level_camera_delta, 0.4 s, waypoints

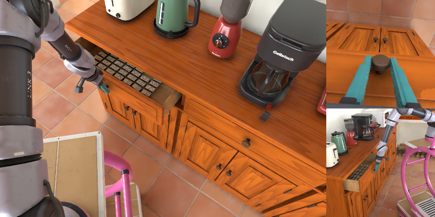R -251 855 643, 15 97 21, -82 1 57, 34. Camera 912, 2 84 54, 100 -3 0

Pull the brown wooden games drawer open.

R460501443484500511518
